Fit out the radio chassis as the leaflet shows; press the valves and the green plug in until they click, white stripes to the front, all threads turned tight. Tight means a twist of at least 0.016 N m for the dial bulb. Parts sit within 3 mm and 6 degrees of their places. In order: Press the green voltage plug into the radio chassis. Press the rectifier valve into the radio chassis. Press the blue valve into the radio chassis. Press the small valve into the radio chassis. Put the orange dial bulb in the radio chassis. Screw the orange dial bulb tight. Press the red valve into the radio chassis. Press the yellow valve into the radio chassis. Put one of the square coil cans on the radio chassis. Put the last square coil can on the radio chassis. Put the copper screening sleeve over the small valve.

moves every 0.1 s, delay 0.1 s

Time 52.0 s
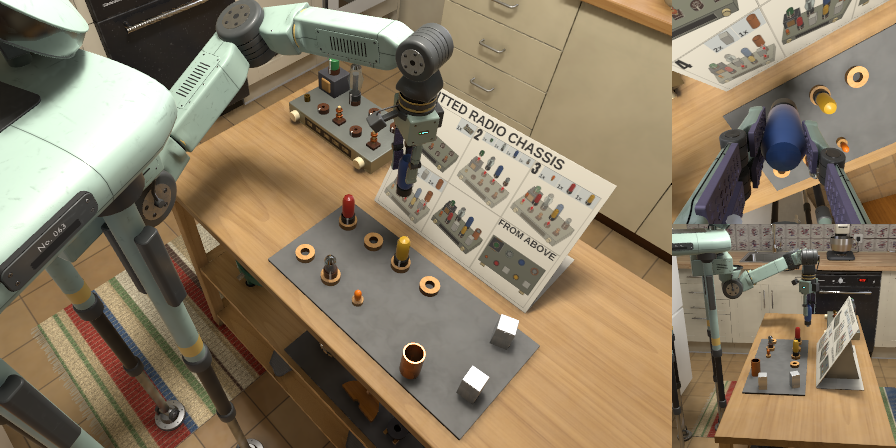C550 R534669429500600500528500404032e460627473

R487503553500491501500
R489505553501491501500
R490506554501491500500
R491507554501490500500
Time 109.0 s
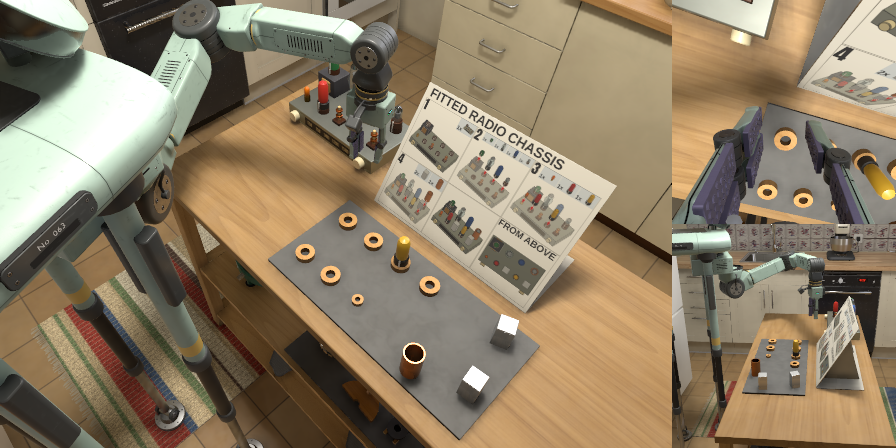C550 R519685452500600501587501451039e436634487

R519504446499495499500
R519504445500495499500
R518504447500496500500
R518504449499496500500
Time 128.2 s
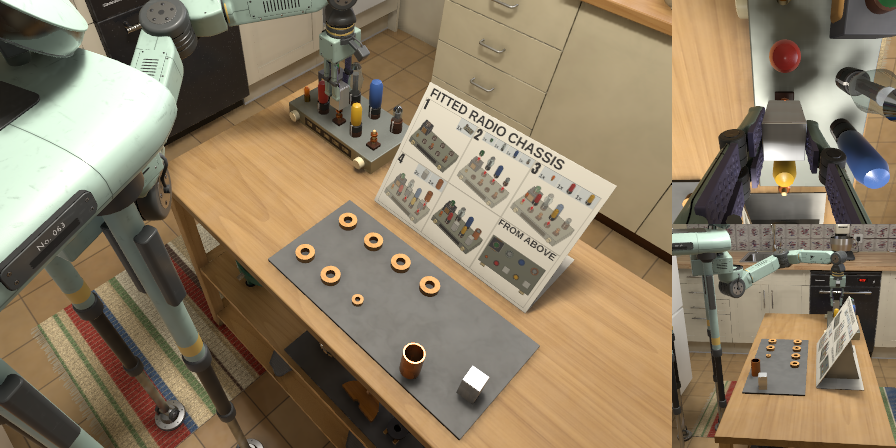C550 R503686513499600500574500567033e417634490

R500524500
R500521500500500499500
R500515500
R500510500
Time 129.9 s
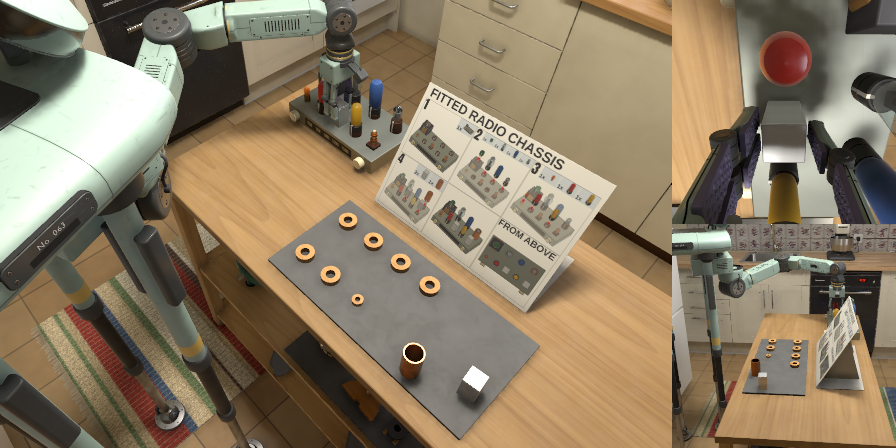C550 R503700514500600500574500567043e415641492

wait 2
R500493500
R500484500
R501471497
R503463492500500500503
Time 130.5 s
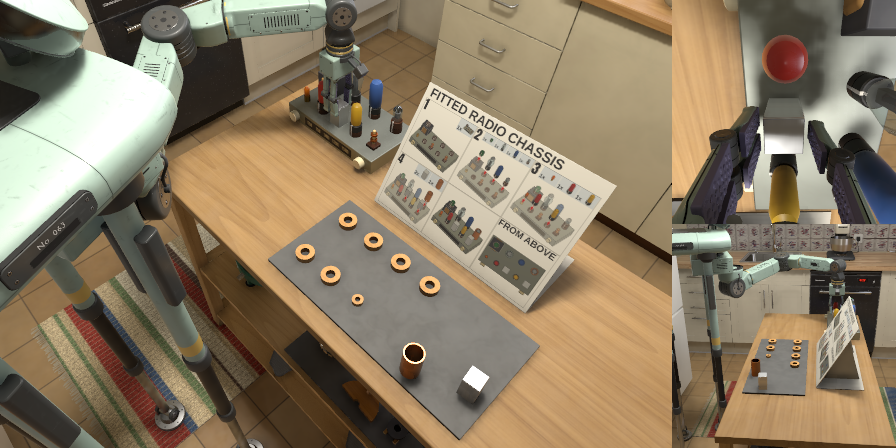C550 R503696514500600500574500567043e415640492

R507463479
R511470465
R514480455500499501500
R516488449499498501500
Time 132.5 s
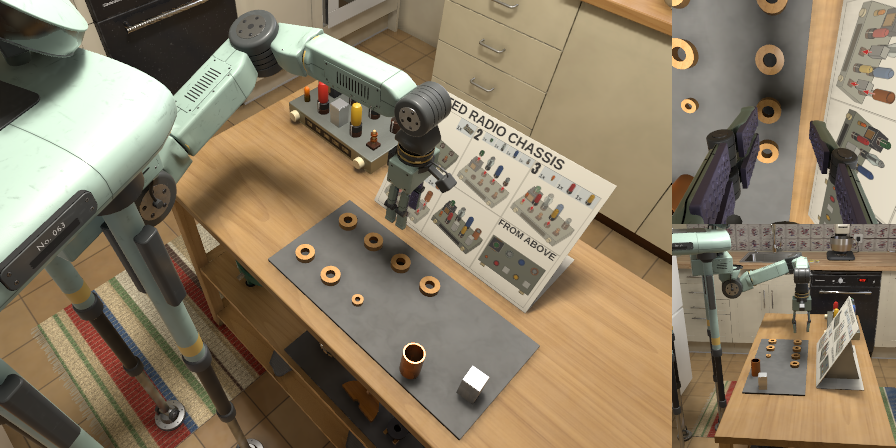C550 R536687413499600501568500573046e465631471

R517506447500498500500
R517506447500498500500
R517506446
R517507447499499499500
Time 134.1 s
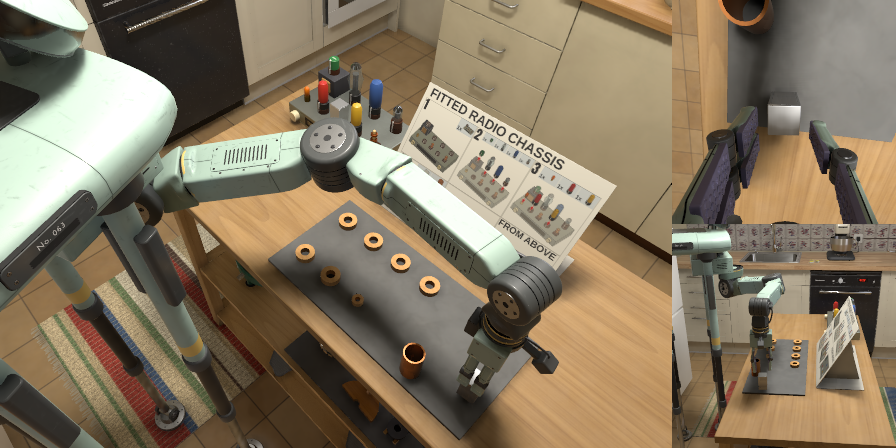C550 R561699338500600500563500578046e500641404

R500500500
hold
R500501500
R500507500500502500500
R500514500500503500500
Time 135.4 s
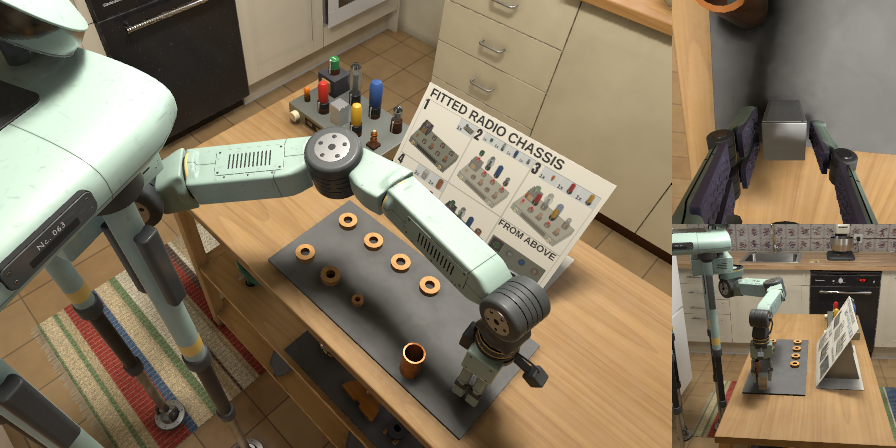C550 R561710338500600500565500576046e501646405

hold
hold
hold
hold
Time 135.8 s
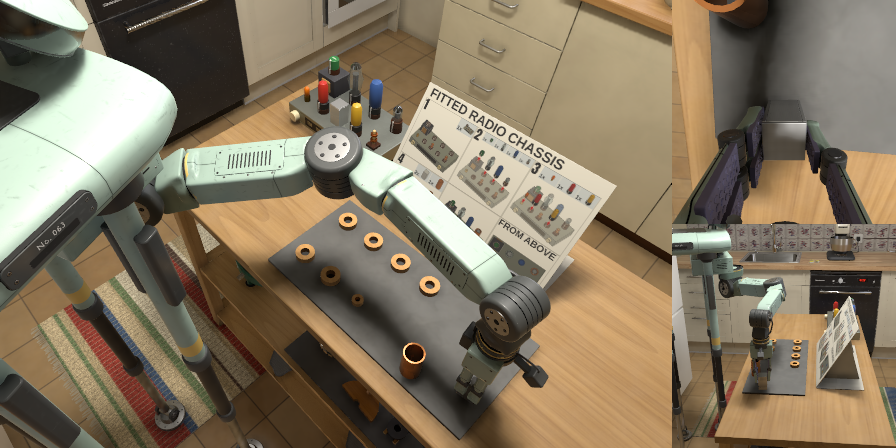C550 R561710338500600500565500576034e501646405

hold
hold
hold
hold
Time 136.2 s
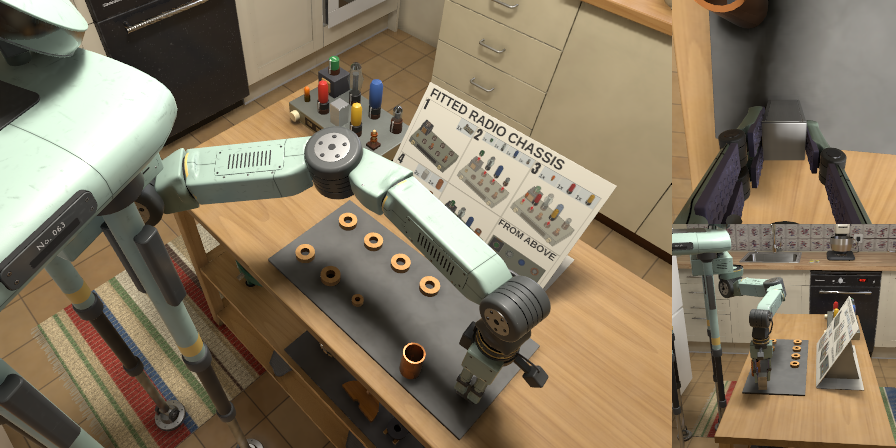C550 R561710338500600500565500576033e501646405

hold
R500493500
R499485502
R497474510
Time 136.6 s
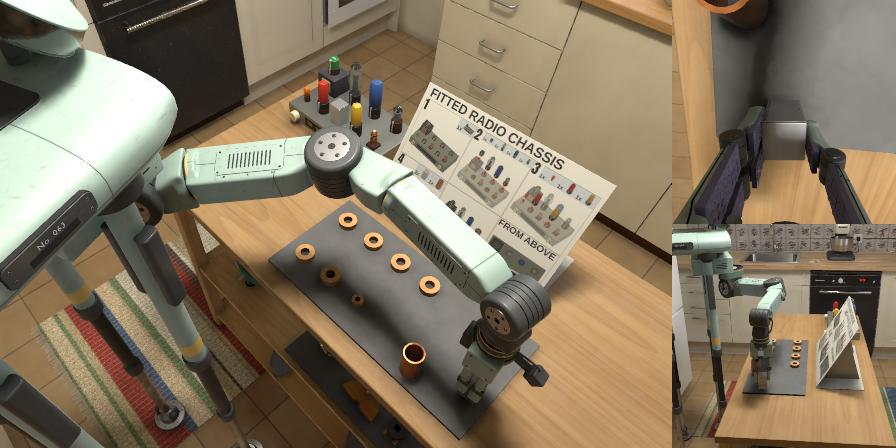C550 R561708338500600500565500576033e501646405

R495467521500501500500
R494465534
R491470542500501501500
R489476548500501501500
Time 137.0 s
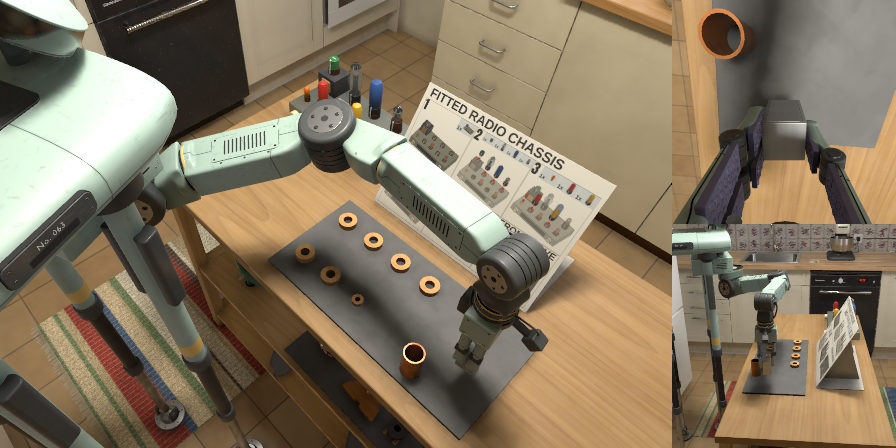C550 R559695348501600500566499575033e499639414

R488480551
R488484551500501501500
R488486552
R488488552501501501500
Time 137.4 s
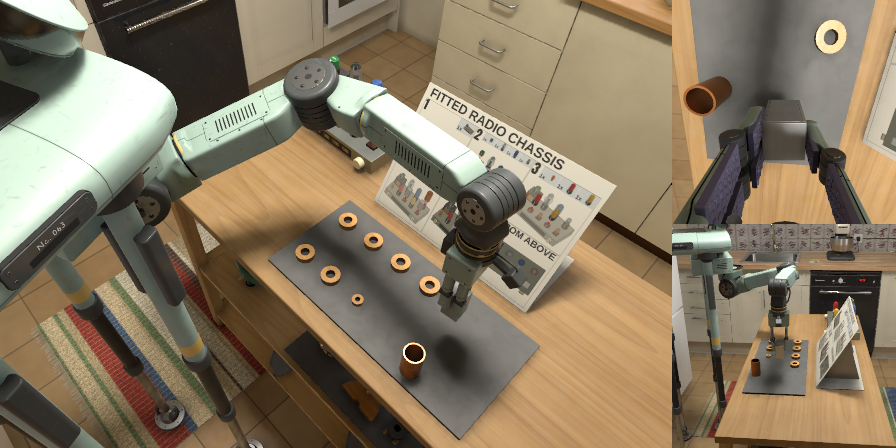C550 R553687369501600500567500574033e493632433

R488489553501501501500
R488489553500502501500
R488489553
R488488554
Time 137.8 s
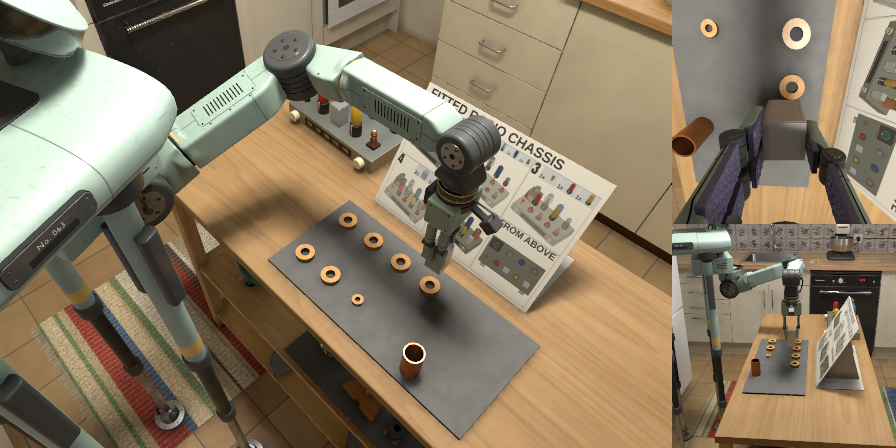C550 R548682391500600500569500573033e483629450

R488489553500501501500
R489489553
R489489552501502500500
R488488551
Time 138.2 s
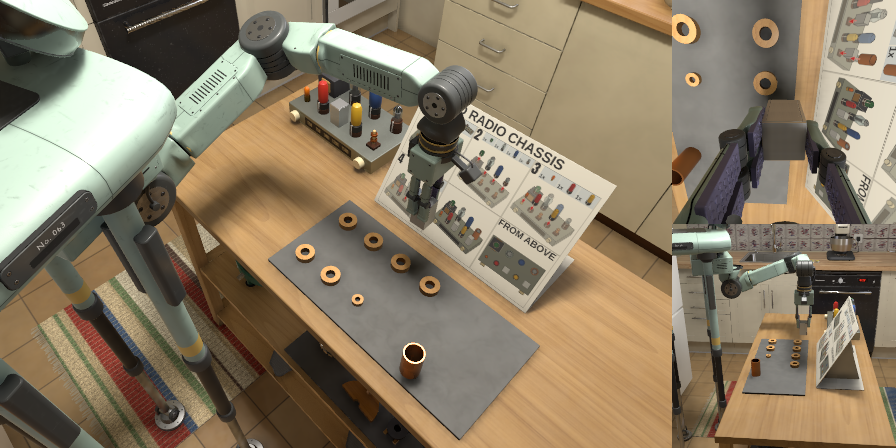C550 R543677414500600499569500572033e471628464

R488488553
R488489553500501501500
R488490553
R488490553500501500500
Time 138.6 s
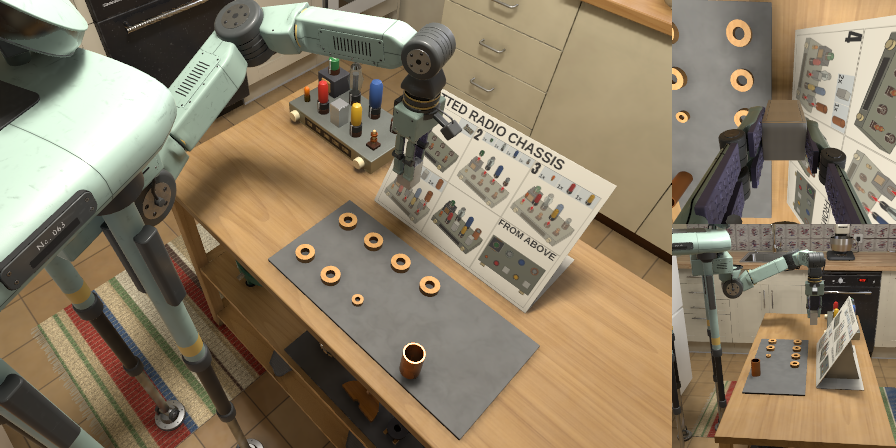C550 R537672436500600500571500570033e459627474

R488491552501501500500
R488493554501502500500
R488495553
R488498553500501501500
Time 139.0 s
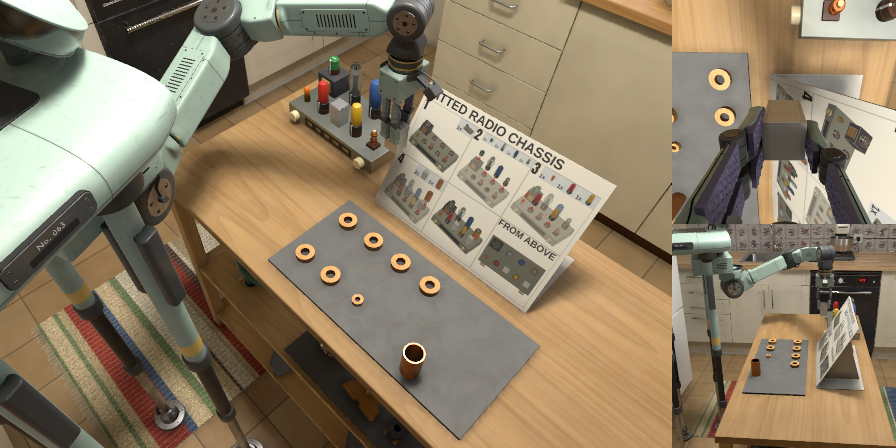C550 R532668458500600500572500569033e448628480

R488501553500501500500
R488509553
R489516549501501500500
R491524538
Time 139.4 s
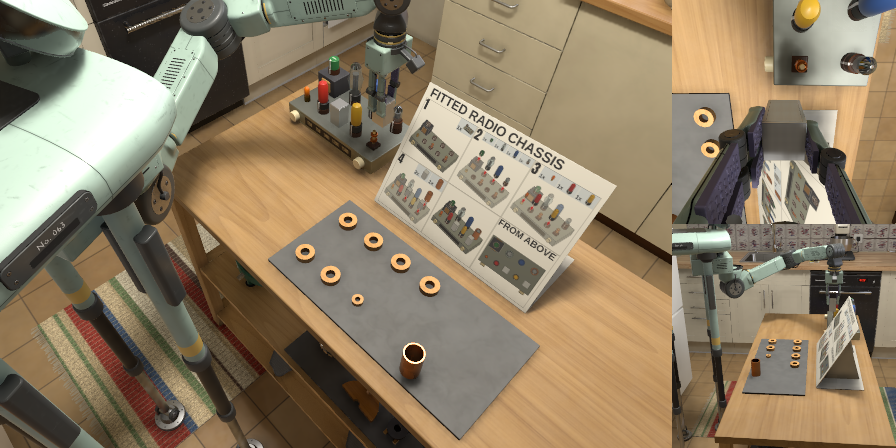C550 R527671481500600499573500568033e440630485

R494529526
R497527513
R499521505500501500500
R500515501
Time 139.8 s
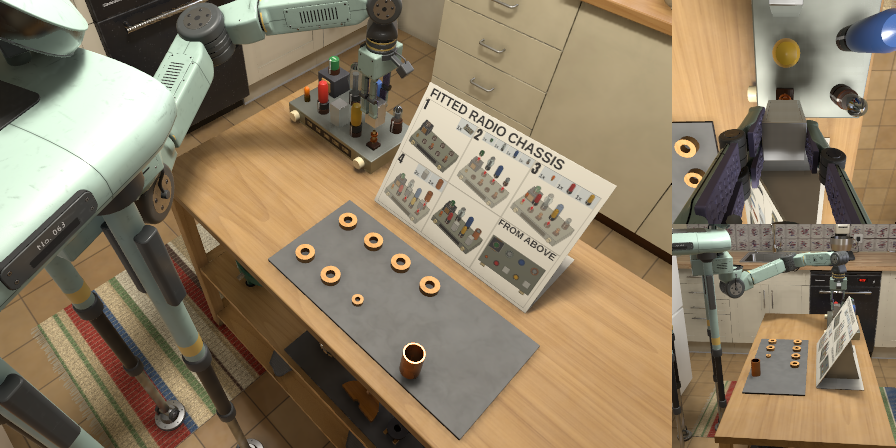C550 R524682490500600500574500567033e436636488

R500510500
hold
hold
hold
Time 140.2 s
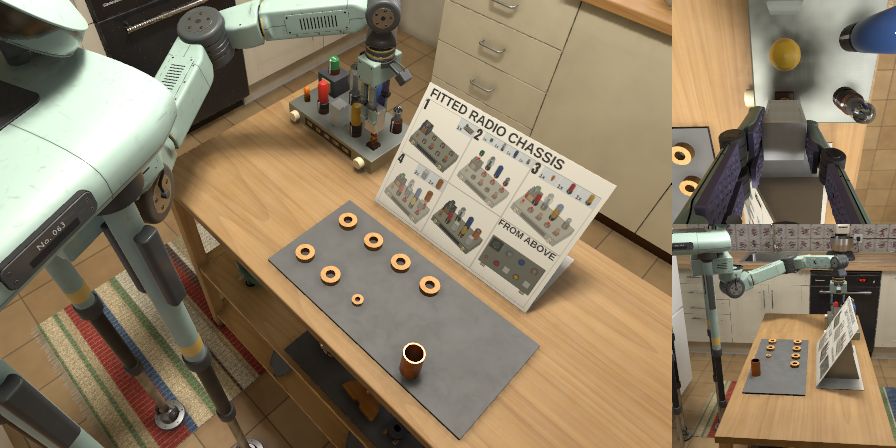C550 R524685490500600500574500567033e435638489

R501505500
R501511500500499500500
R500520500
R500524500
R500522500
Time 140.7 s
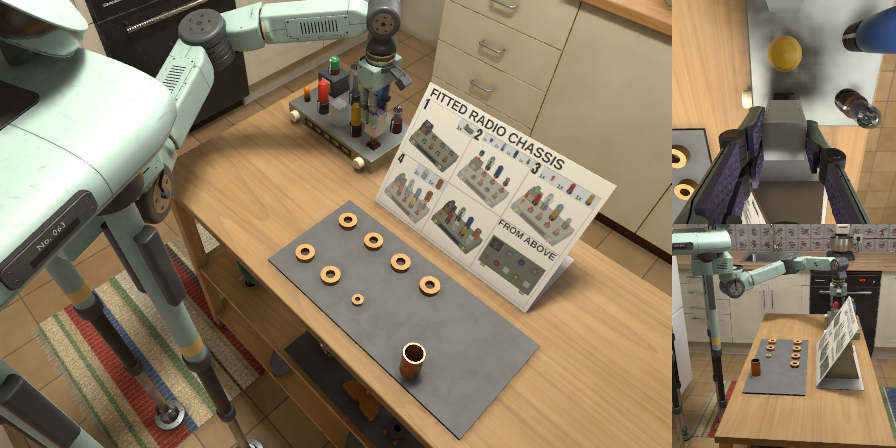C550 R524689490500600500574500568033e435640489

R500514500
R500509500
R500508500
R500507500
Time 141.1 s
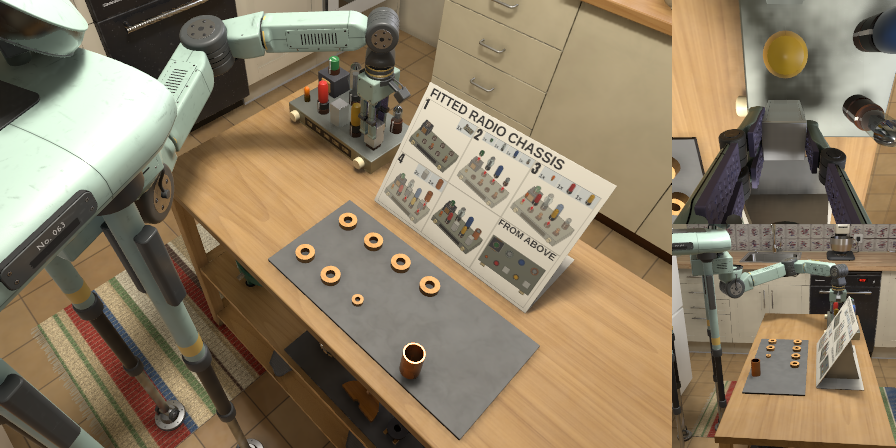C550 R524696490500600500574500568033e435644490

R500506500
R500505500
R500504500
hold
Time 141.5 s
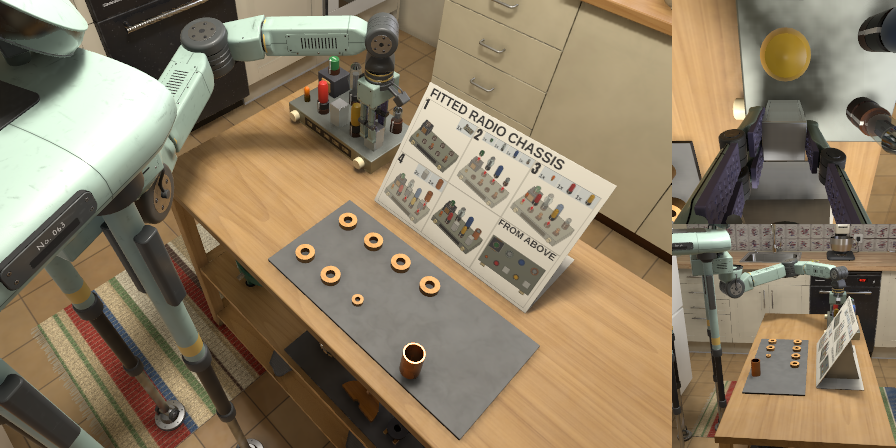C550 R525699490500600500574500568033e434645490

hold
R500501500500500500510
hold
hold
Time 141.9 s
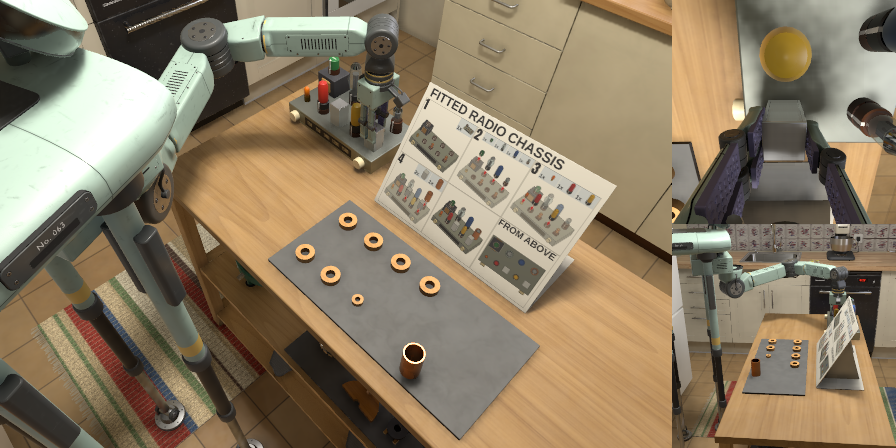C550 R525700490500600500574500568034e434645490

hold
hold
hold
R500494500
R500485500
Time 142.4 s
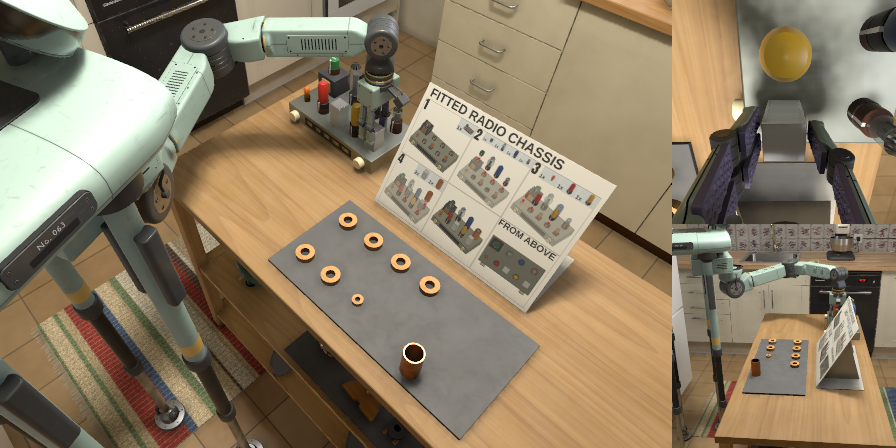C550 R525700490500600500574500568043e434645490

R500472498500501500500
R500462493500502500509
R501460482500506500500
R502465468500510500500
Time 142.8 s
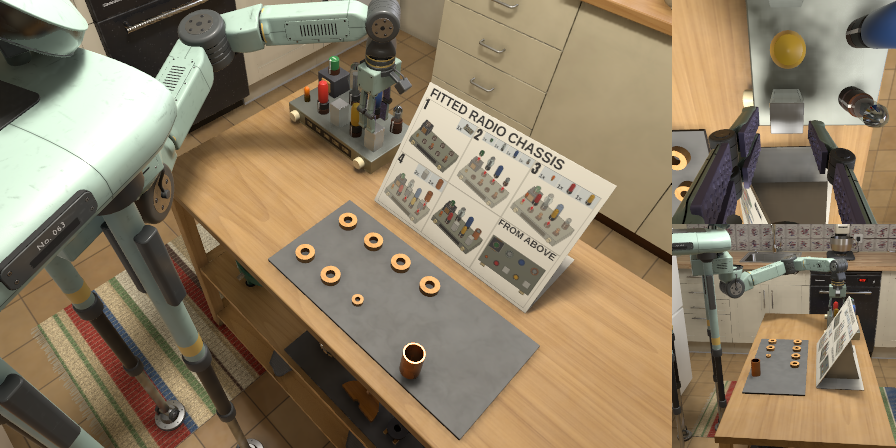C550 R525687488500600500575500566046e435640489

R503476457500513500500
R504484450500516500500
R504492448500517501500
R504497445500518501500
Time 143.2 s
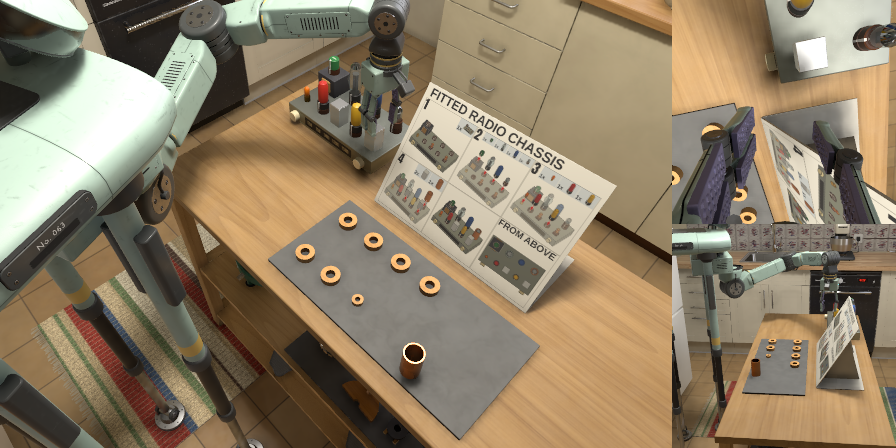C550 R526677470501600501587499549052e438634487

R504501445499517500500
R504503446499517500500
R503506446499517500500
R503507447500517500500
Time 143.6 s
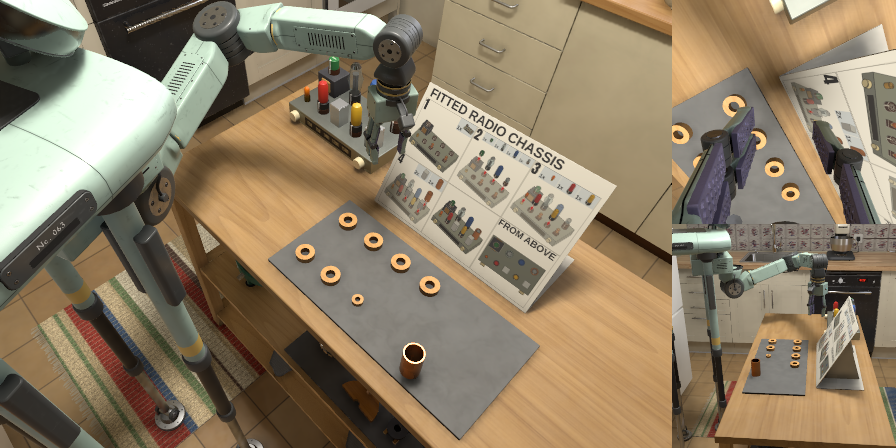C550 R528678447500600501597500526052e446633483

R503508447500517500500
R504509447499517500500e529508486
R504510447499517500500
R504510446499517500500
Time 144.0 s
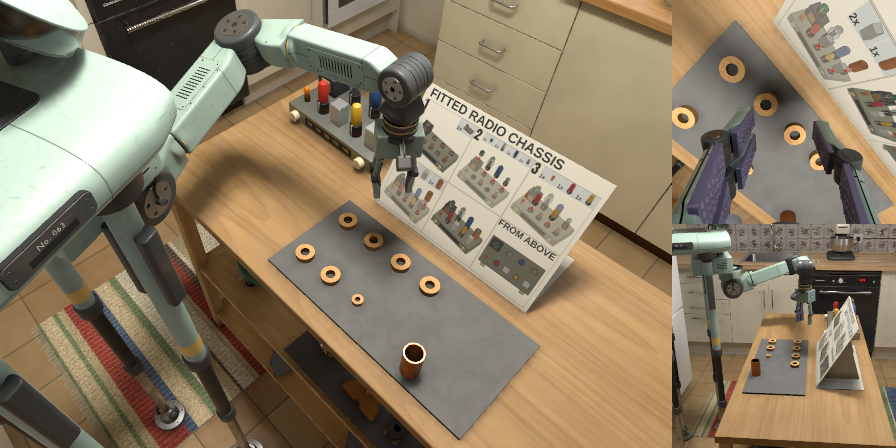C550 R530682424500600500600500501052e456635478

R503509446500517500500
R503509446500517500500
R504509446499517500500
R504509447499517500500
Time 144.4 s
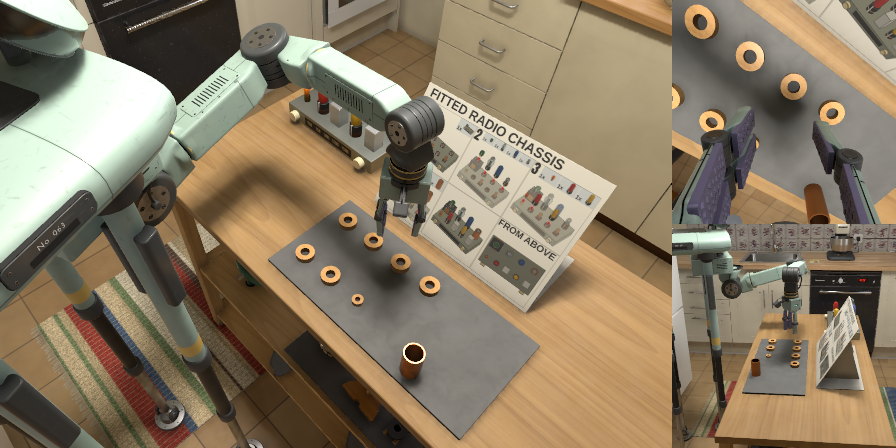C550 R531686402500600501597500476052e470636469

R504509446499517500500
R503509446500517500500
R503509446500517500500
R503509447500517500500
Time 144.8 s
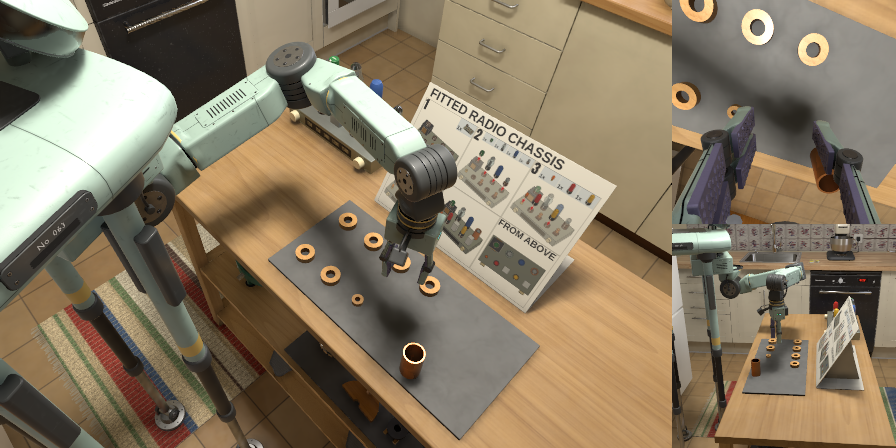C550 R533689379500600501588501453052e483638456

R504509447499517499500
R504509448499517499500
R503509455499514500500
R502509464499511500500
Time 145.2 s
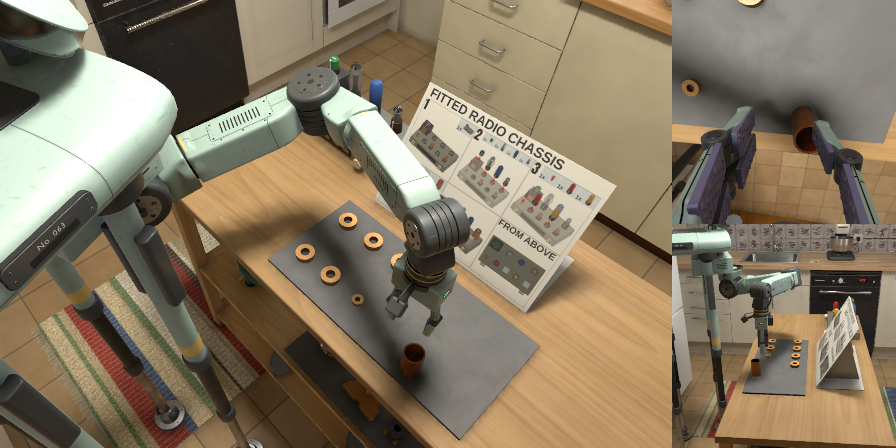C550 R535693357500600500574501433052e493640439

R501509479500507499500
R501508489500504499500
R501505497
R500502499
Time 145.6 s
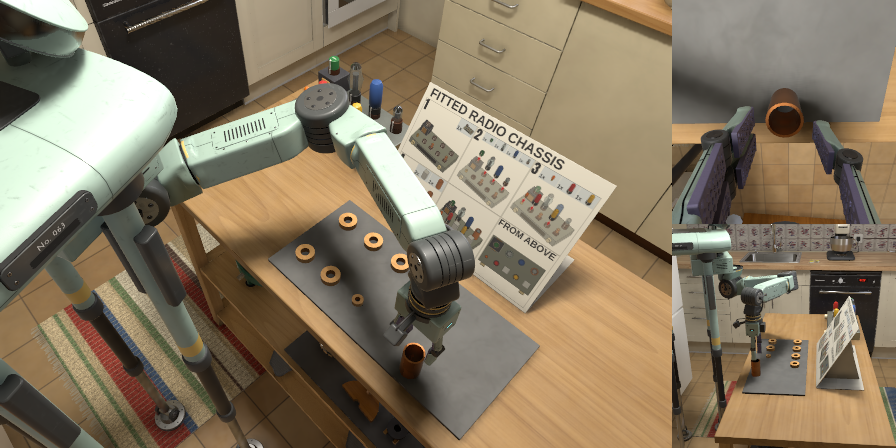C550 R535697349500600501568500426052e497642430

hold
hold
R500506500
R500514500
R499522501
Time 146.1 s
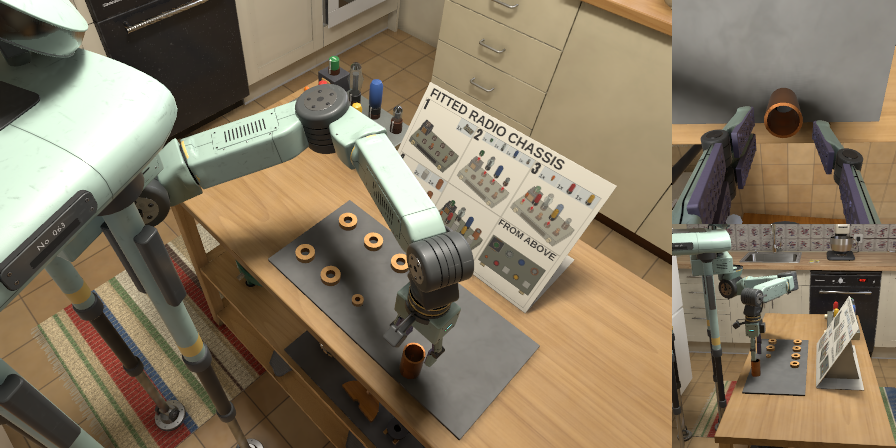C550 R535698348500600500568500426052e497643430

R500524501
R500518500
R500511500
R500505500
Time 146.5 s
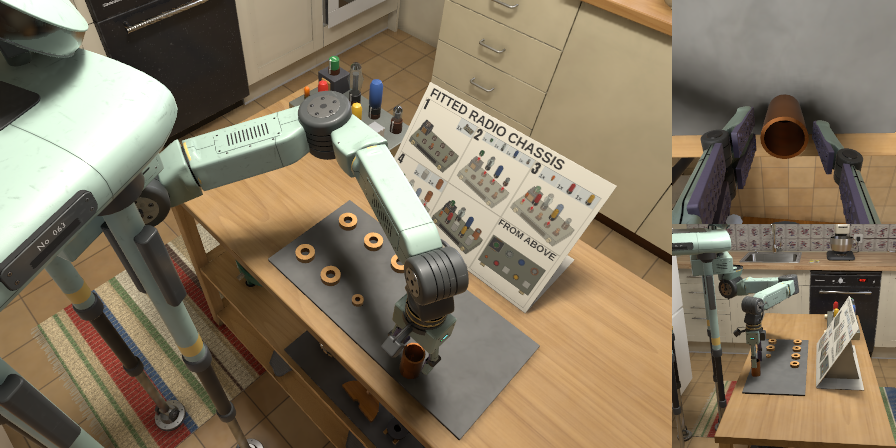C550 R535706349500600500568500426052e497647430

hold
R500500500
R500500500500500500477
hold
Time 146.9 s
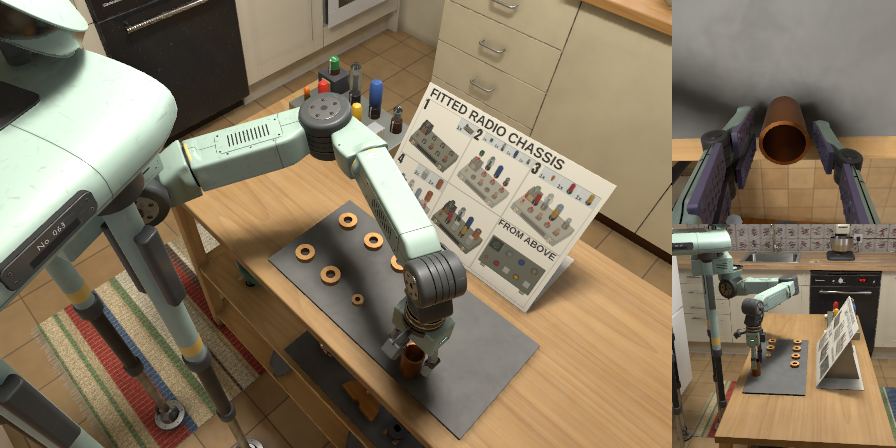C550 R535708349500600500568500426052e497648431

hold
hold
hold
hold
